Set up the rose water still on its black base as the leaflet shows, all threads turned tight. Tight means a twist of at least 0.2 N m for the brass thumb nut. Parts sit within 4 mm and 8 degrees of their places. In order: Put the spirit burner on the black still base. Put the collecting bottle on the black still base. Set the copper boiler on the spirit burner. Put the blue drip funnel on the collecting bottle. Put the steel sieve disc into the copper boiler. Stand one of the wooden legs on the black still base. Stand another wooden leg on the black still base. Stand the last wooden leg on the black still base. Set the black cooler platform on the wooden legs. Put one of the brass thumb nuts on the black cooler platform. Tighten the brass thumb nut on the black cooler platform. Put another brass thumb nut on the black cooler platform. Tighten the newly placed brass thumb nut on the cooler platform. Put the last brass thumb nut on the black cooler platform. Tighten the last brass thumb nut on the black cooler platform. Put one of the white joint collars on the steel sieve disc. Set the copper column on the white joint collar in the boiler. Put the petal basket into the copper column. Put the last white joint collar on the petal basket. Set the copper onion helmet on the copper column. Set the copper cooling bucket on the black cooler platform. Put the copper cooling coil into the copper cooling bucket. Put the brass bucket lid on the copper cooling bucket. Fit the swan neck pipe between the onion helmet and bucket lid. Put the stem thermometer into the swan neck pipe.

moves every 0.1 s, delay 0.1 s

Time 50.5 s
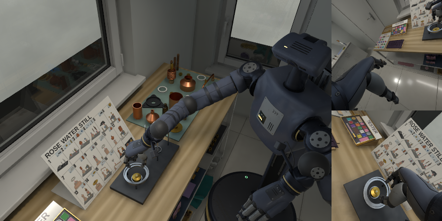C541 R474738431502600498400502497026t515518624i515574626m506543574r490540566l478539559e532714503 L573687353500600500594500534096t515512623i521394624m504394625r487393622l472396602e653685329

Re503494502 L500488500e501488500
Re503493502 L500486500e500486500
Re503491502 L500485500e500484500
Re504490502 L500484500e501483500
Re505490502 L500482500e501482500
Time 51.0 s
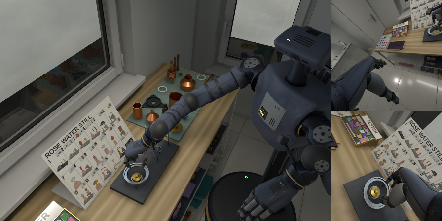C541 R474738431502600498400502497026t515518624i515574626m506543574r490540566l478539559e534709504 L573679353500600500594500534096t515512623i521394624m504394625r487393622l472396602e653676329

Re505489501 L500481501e500481500
Re505488501 L500480501e499481500
R500501500e505487501 L500479500e499480500
Re505487501 L500478500e500479500
Re505487501 L500478500e499479500
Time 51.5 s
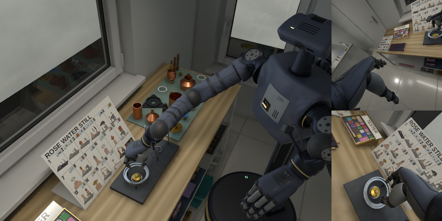C541 R474738431502600498400502496026t515518624i515574626m506543574r490540566l478539559e536702504 L573668353500600500594500534096t515512623i521394624m504394625r487393622l472396602e653665329

Re504487501 L500478500e498480500
Re504487500 L500478500e496482500
Re505487500 L500478501e496482500
Re505486499 L500478501e498481500
Re505486499 L501479500e500480500
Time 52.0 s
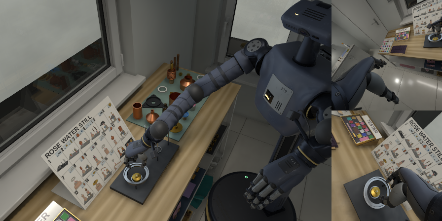C541 R474738431502600498400502497026t515518624i515574626m506543574r490540566l478539559e539694503 L573656353500600500594500534096t515512623i521394624m504394625r487393622l472396602e651655329

Re505486499 L501480500e501480500
Re504486499 L500481500e502480500
R500499500e504486498 L500482500e501481500
Re504486498 L500483500e502481500
Re504486498 L500485500e504481500
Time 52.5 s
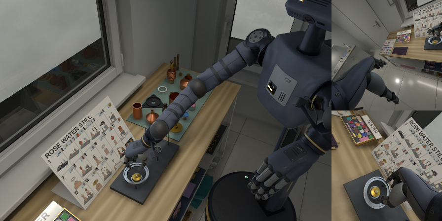C541 R474738431502600498400502496026t515518624i515574626m506543574r490540566l478539559e541686502 L573645353500600500594500534096t515512623i521394624m504394625r487393622l472396602e652644329

Re504486497 L500487501e505481501
Re504488497 L500488501e504484500
R500499500e503491498 L500489500e502488500
Re502493499 L500491500e500492500
R500499500 L500493500e500494500
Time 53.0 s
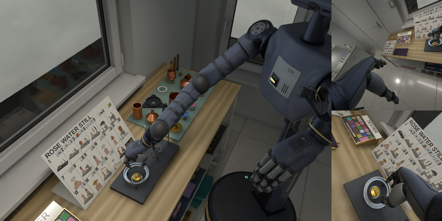C541 R474738431502600498400502497026t515518624i515574626m506543574r490540566l478539559e543680501 L573639353500600500594500534096t515512623i521394624m504394625r487393622l472396602e653636329

L500496500e500497500
Le500499500
hold
L500499500
hold
hold
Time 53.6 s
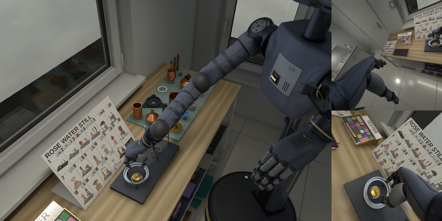C541 R474738431502600498400502496026t515518624i515574626m506543574r490540566l478539559e543679500 L573637353500600500594500534096t515512623i521394624m504394625r487393622l472396602e653635329

hold
Rt500499501i500503500m500500502
Rt500491502i501512502m499502516
Rt500480501i502521501m498514536
Rt500475499i505522499m497543546
Rt500479497i504517497m499553532
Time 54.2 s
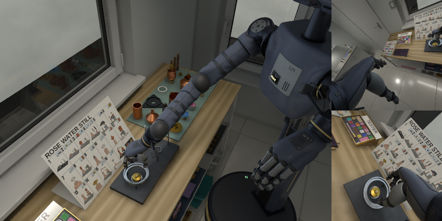C541 R474738431502600498400502497064t515499626i517596627m504559614r490540566l478539559e543679500 L573637353500600500594500534096t515512623i521394624m504394625r487393622l472396602e653635329

Ri506510498m502541513
Rm503524501
Rm502511499
hold
hold
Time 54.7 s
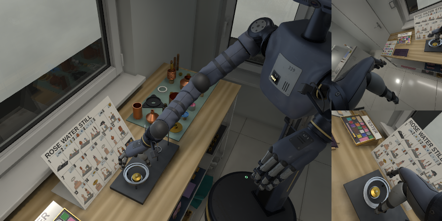C541 R474738431502600498400502497096t515488623i523604625m506606626r490540566l478539559e543679500 L573637353500600500594500534096t515512623i521394624m504394625r487393622l472396602e653635329

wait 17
R500491501500501500500t500509502i500496501m500496500
R501482503500503500500t500517502i500488501m500488500
R503471510500504500500t500515501
R505465518500505500500t500510500i501494499m500489500
R507466530500506500500t500509500i501493499m500488500
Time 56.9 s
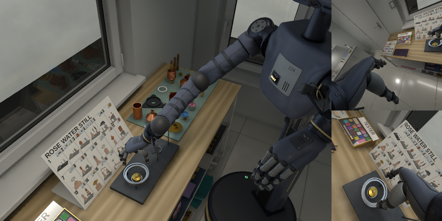C541 R475728434501600497400502501074t515504625i523592626m506595625r490540566l479539559e541679506 L573637352500600500594500534096t515512623i521394624m504394625r487393622l472396602e653635329

R510472540501507500500t500512500i500491500m500488500
R511480546501507500500t500511500i500490500m500488500
R512487548500507500500t500502500i500490500m500495500e503502542
R512492550500508499500t500502500i500496500m500495500
R512495550501508499500t500499500m500499500
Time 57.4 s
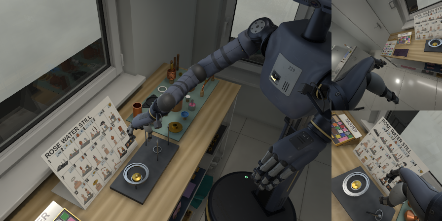C541 R481716457500600497401501515048t515515625i524578626m506579626r490540566l479539559e543681528 L573637353500600501594500534096t515512623i521394624m504394625r487393622l472396602e653635329

R512497550501507500500t501510498i499496499m500494498r500500499l500500499
R512500551501507500500t500502500i500498500m500498500r500500501l501500500
R512503551501507499500t500507499i500494499m500495499r500500499l501500500
R512505550501507499500t500497500i501500500m500501501r500500501e517494541
R512508549501506500500t500497500i500501500e518491541
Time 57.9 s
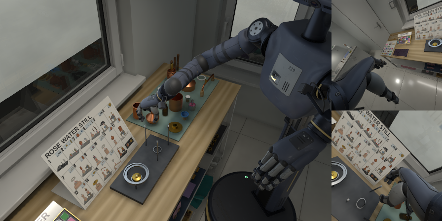C541 R487716485500600498404501528037t515522624i524573625m506573625r490540566l479539559e552680551 L573637353500600501594500534096t515512623i521394624m504394625r487393622l472396602e653635329

R512510549501506500500
R513512548500506500500m500501500
R513515547500506500500
R514517546501505500500
R515518545501505500500
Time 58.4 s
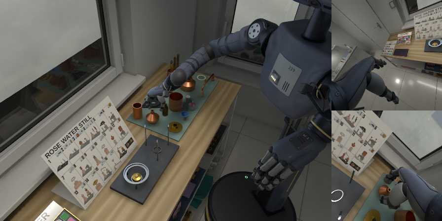C541 R495723511499600499408500539043t515518624i524575625m506576625r490540566l479539559e565674572 L573637353500600500594500534096t515512623i521394624m504394625r487393622l472396602e653635329

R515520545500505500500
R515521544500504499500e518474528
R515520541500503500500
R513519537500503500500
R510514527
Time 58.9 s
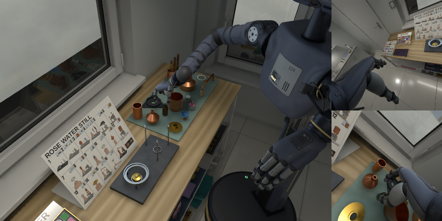C541 R503734535500600499411500546043t515518624i524575625m506576625r490540566l479539559e575661586 L573637353500600500594500534096t515512623i521394624m504394625r487393622l472396602e653635329

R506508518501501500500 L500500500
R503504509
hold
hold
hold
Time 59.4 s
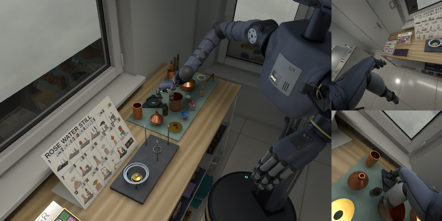C541 R505737542500600500412500547043t515518624i524575625m506576625r490540566l479539559e576658588 L573637353500600500594500534096t515512623i521394624m504394625r487393622l472396602e653635329

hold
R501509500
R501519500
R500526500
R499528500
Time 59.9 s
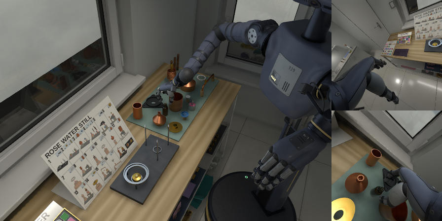C541 R506743542500600500412500547043t515518624i524575625m506576625r490540566l479539559e577663586 L573637353500600500594500534096t515512623i521394624m504394625r487393622l472396602e653635329

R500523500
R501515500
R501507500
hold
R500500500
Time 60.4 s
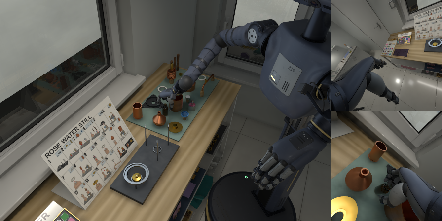C541 R506752542500600500412500547043t515518624i524575625m506576625r490540566l479539559e578668583 L573637353500600500594500534096t515512623i521394624m504394625r487393622l472396602e653635329

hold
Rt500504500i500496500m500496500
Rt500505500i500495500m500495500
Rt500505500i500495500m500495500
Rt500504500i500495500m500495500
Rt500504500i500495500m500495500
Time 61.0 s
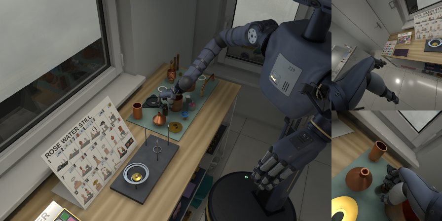C541 R506752542500600500412500547031t515523624i524569625m506570625r490540566l479539559e578668583 L573637353500600500594500534096t515512623i521394624m504394625r487393622l472396602e653635329

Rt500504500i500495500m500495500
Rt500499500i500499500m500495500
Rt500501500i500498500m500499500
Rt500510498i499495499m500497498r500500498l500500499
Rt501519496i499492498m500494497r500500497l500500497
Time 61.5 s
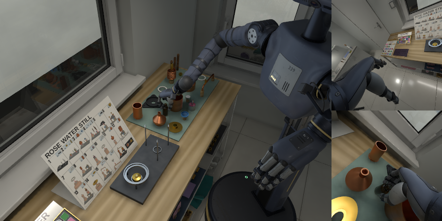C541 R506752542500600500412500547027t515524625i524566626m506566625r490540566l479539559e578668583 L573637353500600500594500534096t515512623i521394624m504394625r487393622l472396602e653635329

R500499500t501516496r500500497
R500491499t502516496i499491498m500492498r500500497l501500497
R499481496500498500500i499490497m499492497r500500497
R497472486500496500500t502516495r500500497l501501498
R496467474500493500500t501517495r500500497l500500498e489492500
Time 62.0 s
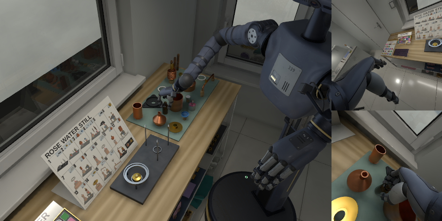C541 R505744539499600500410500544024t515526624i524565626m506565625r490540561l479539555e577665585 L573637353500600500594500534096t515512623i521394624m504394625r487393622l472396602e653635329

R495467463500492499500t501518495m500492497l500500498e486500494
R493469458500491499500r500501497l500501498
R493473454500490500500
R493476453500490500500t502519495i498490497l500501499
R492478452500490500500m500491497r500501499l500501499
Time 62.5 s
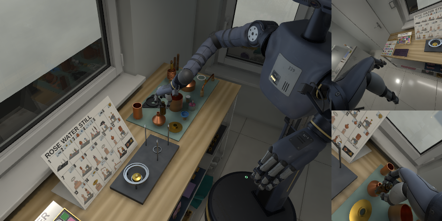C541 R501728516500600500404500528024t515526624i524565625m506565625r490541558l479540552e569670577 L573637353500600500594500534096t515512623i521394624m504394625r487393622l472396602e653635329

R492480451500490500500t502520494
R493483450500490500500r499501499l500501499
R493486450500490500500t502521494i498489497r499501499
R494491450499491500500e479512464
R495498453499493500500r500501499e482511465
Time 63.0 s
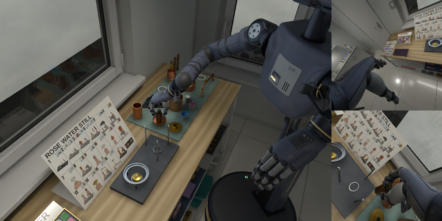C541 R497720488500600500400500510024t515526624i524566626m506565625r490542556l478542551e557680559 L573637353500600500594500534096t515512623i521394624m504394625r487393622l472396602e653635329

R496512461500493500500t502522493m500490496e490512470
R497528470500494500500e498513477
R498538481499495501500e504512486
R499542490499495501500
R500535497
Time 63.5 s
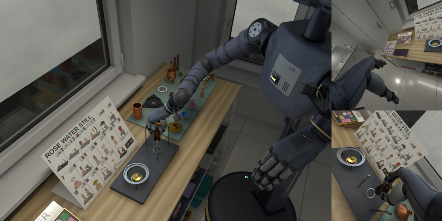C541 R495735473500600500400500498024t515527624i524566626m506565625r490543556l478542551e556686547 L573637353500600500594500534096t515512623i521394624m504394625r487393622l472396602e653635329

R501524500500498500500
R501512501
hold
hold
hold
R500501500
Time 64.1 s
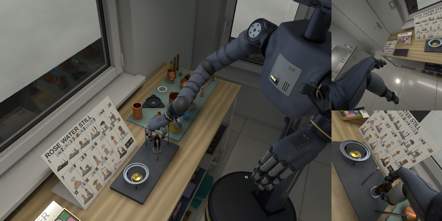C541 R496741473500600500400500496024t515527624i524566626m506565625r490543556l478542551e557688547 L573637353500600500594500534096t515512623i521394624m504394625r487393622l472396602e653635329

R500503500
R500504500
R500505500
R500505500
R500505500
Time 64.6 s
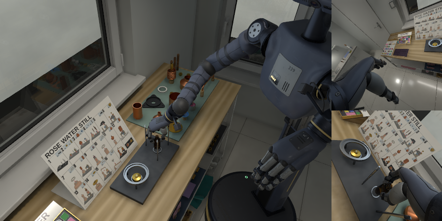C541 R496744473500600500400500497024t515527624i524566626m506565625r490543556l478542551e558689546 L573637353500600500594500534096t515512623i521394624m504394625r487393622l472396602e653635329

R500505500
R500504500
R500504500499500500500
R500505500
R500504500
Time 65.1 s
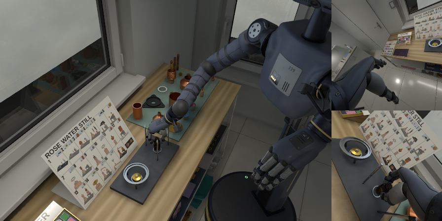C541 R496747473500600499400500497024t515527624i524566626m506565625r490543556l478542551e559689546 L573637353500600500594500534096t515512623i521394624m504394625r487393622l472396602e653635329

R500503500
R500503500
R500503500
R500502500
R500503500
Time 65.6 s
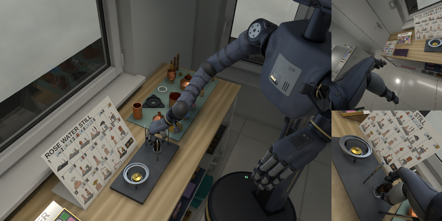C541 R495748473500600499400500497024t515527624i524566626m506565625r490543556l478542551e559690545 L573637353500600500594500534096t515512623i521394624m504394625r487393622l472396602e653635329

R500503500
hold
hold
Rt501511497i499494498m500495498
Rt500499500i500499500m500499500
Rt500499500i500502500m500502500
